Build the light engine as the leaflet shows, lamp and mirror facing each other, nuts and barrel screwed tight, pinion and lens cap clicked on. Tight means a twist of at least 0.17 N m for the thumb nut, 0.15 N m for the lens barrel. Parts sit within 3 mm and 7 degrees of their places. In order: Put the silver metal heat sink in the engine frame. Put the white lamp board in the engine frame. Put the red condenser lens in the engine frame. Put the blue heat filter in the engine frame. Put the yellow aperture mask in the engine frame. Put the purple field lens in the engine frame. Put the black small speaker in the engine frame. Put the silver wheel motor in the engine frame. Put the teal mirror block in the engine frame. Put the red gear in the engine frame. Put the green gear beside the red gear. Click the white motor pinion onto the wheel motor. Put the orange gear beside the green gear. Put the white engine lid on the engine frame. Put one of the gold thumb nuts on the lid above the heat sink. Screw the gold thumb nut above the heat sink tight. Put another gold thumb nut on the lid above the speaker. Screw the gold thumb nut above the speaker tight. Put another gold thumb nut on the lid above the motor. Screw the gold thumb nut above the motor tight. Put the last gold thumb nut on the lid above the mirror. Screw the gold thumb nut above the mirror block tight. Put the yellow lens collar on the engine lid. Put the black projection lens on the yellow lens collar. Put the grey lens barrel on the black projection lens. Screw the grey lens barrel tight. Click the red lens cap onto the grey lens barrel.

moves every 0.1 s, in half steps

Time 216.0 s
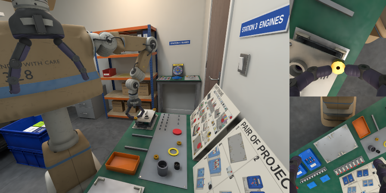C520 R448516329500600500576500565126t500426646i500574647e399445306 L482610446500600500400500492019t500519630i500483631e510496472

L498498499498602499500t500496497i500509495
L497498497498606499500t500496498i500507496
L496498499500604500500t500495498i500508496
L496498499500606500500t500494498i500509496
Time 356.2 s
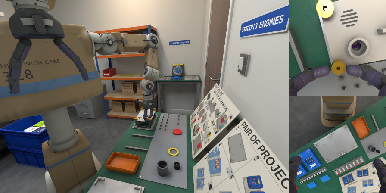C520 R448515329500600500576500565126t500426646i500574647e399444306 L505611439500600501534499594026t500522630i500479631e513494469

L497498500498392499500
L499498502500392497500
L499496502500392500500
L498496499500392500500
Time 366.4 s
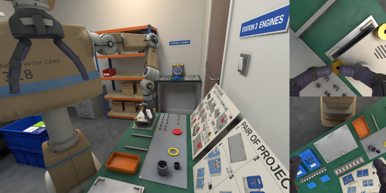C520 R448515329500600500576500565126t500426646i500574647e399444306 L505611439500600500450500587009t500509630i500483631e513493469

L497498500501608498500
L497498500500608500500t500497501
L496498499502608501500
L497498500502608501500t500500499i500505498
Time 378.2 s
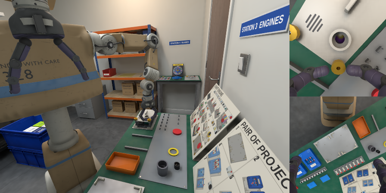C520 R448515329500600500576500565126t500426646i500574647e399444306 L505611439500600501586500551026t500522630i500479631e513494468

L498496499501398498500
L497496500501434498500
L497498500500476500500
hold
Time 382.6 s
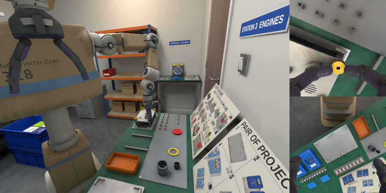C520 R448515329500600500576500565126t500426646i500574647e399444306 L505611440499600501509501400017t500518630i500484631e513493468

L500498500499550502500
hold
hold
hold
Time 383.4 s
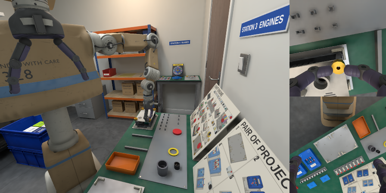C520 R448516329500600500576500565126t500426646i500574647e399444306 L505611440499600501452500412017t500518630i500484631e513493468

L500498500500550500500
hold
hold
L500496500500500500500
hold
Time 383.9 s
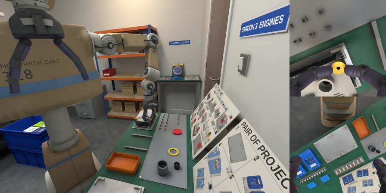C520 R448516329500600500576500565126t500426646i500574647e399444306 L505611440499600501439500421017t500518630i500485631e514493468

L500498500498506499500
L500498500498532499500
L500498500500556500500
L500498500500544500500
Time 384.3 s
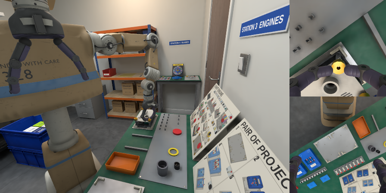C520 R448515329500600500576500565126t500426646i500574647e399444306 L505611440499600501421500439017t500518630i500485631e514493468

L500498500500518500500
hold
hold
L497498500500500500500
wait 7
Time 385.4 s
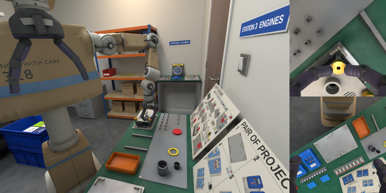C520 R448516329500600500576500565126t500426646i500574647e399444306 L505611440499600501418499442017t500518630i500485631e514493468

Lt500487492i500521486
L497496500500498500500t500493497i500511494
L498498499501490498500t500501500i500500501
L497498500501454498500t500503500i500498500
L497498500500418497500t500505500i500495500
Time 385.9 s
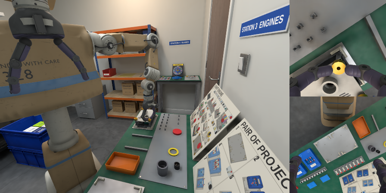C520 R448515329500600500576500565126t500426646i500574647e399444306 L505611440499600501433500426019t500520630i500484631e514494468

L496498502500396500500t500503500
L497496500500392500500i500496500
L497496500501390498500
L496496499501392498500t500499500
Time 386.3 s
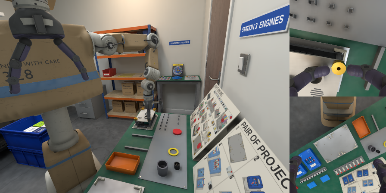C520 R448515329500600500576500565126t500426646i500574647e399444306 L505611440499600501504501400026t500522630i500479631e514493468

L496498499500392497500i500499499
L497498500500390497500
L496496502500392500500
L497496500500392500500
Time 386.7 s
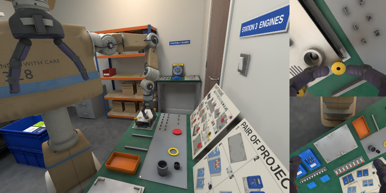C520 R448515329500600500576500565126t500426646i500574647e399444306 L505611440499600500574501433026t500522630i500479630e513493468

L497496497501392498500
L497498497501392498500
L497498500501390498500
L497498500500390500500
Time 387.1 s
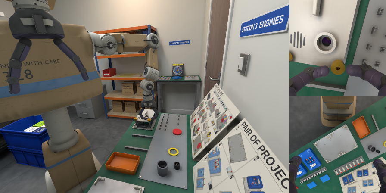C520 R448515329500600500576500565126t500426646i500574647e399444306 L505611439500600501600500505026t500521630i500479630e513493468

L497496500500390500500
L498496499501390498500
L498496499501392498500
L498498499501400498500
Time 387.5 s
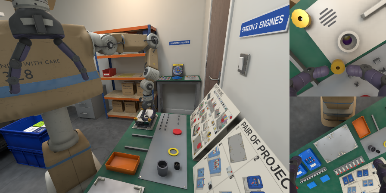C520 R448515329500600500576500565126t500426646i500574647e399444306 L505611439500600501567499574026t500521630i500479630e513494468

L497498500500434500500
L497498500498476499500
L497496500
hold
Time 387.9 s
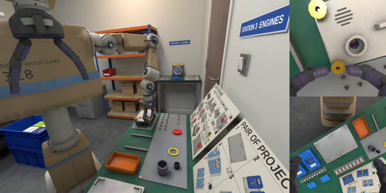C520 R448515329500600500576500565126t500426646i500574647e399444306 L505611439500600501552499586026t500521630i500479630e513494468

Lt500495500i500505500
L497498500500502500500
Li500505500
L496498499500504500500t500502500i500505500
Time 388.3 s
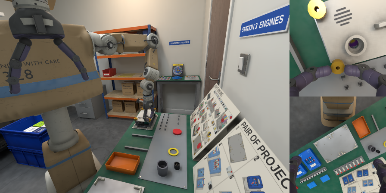C520 R448515329500600500576500565126t500426646i500574647e399444306 L505611439500600501552499585019t500518630i500483631e513494468

L496496499500508500500t500499499i500504499
L496498499500530500500t500493496i500511494
L497498500500550500500t500487493i500518489
L497496500500540500500t500486492i500520487
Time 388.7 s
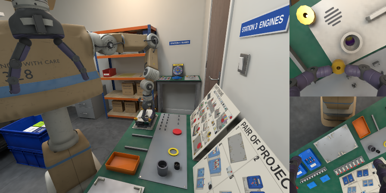C520 R448515329500600500576500565126t500426646i500574647e399444306 L505611439500600501571499570019t500519630i500484631e513494468

Lt500484491i500522486
hold
hold
L497498500500532500500
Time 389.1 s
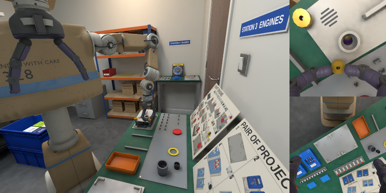C520 R448515329500600500576500565126t500426646i500574647e399444306 L505611439500600501575499566018t500518630i500483631e513494468

L497498500500566500500
L497498500500580500500
L497498500500576500500
L497498500500550500500
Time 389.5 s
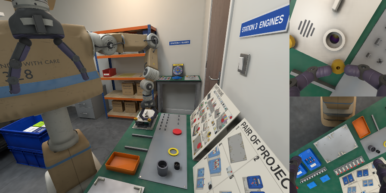C520 R448515329500600500576500565126t500426646i500574647e399444306 L505611439500600501598500519018t500518630i500483631e513494468

hold
hold
L497498500500500500500
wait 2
L497498503500524500500
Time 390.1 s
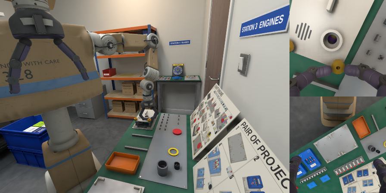C520 R448515329500600500576500565126t500426646i500574647e399444306 L505611439500600501599500514018t500518630i500483631e513494468

L497498503500556500500
L497498503502574501500
L499498502500578500500
L499498502499558502500
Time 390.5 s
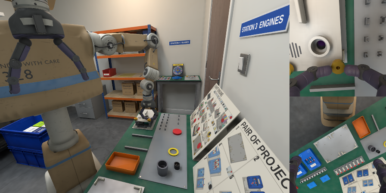C520 R448515329500600500576500565126t500426646i500574647e399444306 L505611439500600501593500463018t500518630i500483631e513493468

L497498500500528500500
hold
hold
L499498502500532500500
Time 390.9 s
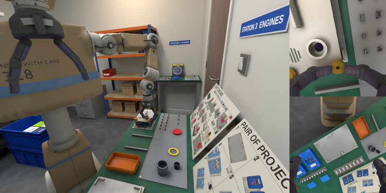C520 R448515329500600500576500565126t500426646i500574647e399444306 L505611439500600501589500455018t500518630i500483631e513493468

L499498502499566502500
L499498502500580500500
L499498502500574500500
L499498502500550500500
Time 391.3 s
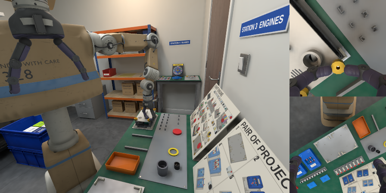C520 R448515329500600500576500565126t500426646i500574647e399444306 L505611439500600500555501416018t500518630i500483631e513493468

hold
hold
hold
L499498502500522500500
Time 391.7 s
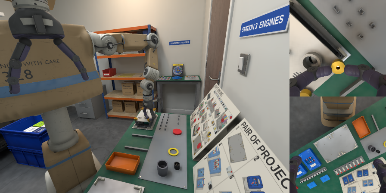C520 R448515329500600500576500565126t500426646i500574647e399444306 L505611439500600500551501414018t500518630i500483631e513493468

L499498502500544500500
L499498502500556500500
L499498502500552500500
L497498500500534500500
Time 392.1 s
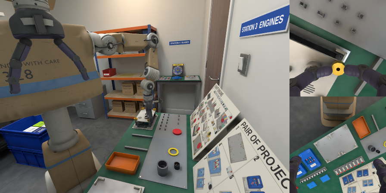C520 R448516329500600500576500565126t500426646i500574647e399444306 L505611440499600500517501401017t500518630i500484631e514493468

hold
hold
hold
L496496499500532500500
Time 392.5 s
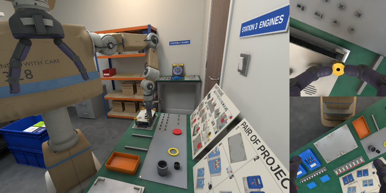C520 R448515329500600500576500565126t500426646i500574647e399444306 L505611440499600500513501401017t500518630i500484631e514493468

L497496500500562500500
L497498500500578500500
L497496500500574500500
L496496502500550500500
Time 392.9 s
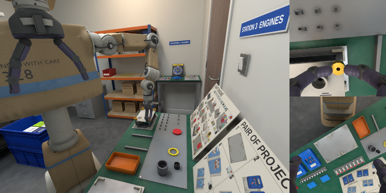C520 R448515329500600500576500565126t500426646i500574647e399444306 L505611439499600501463500407017t500518631i500484631e514493468

hold
L497498503
hold
Lt500489494i500518489
Lt500496498i500507497
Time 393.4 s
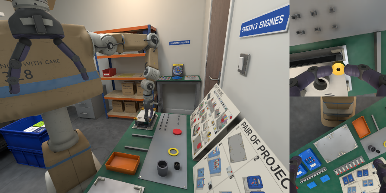C520 R448515329500600500576500565126t500426646i500574647e399444306 L505611439499600500460500408017t500518631i500484631e514493468

Lt500501500i500499500
L496498502t500503500i500496500
Lt500505500i500494500
Lt500505500i500494500
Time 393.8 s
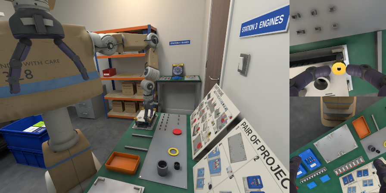C520 R448515329500600500576500565126t500426646i500574647e399444306 L505611440499600501459500409025t500522631i500480631e514493468

Lt500502499
hold
hold
Lt500499500
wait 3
L503488490500494500500t500511501i500489502
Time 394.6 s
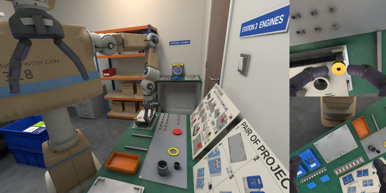C520 R448515329500600500576500565126t500426646i500574647e399444306 L505611439499600501459500409028t500523630i500478631e514493468

L509480474500484500500t500513503i500487503
L519482453500470500500t500510503
L526488435500458500500
L537494416500444500500t500501501
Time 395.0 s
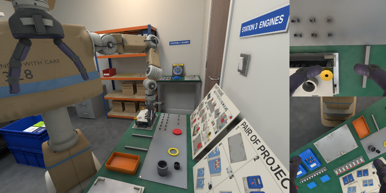C520 R448515329500600500576500565126t500426646i500574647e399444306 L509608430499600500478500402053t500535633i500465634e514497468

L546496402501434498500
L546496395501430498500
L545496394501430498500e515592423
L545498394500430500500e523566404
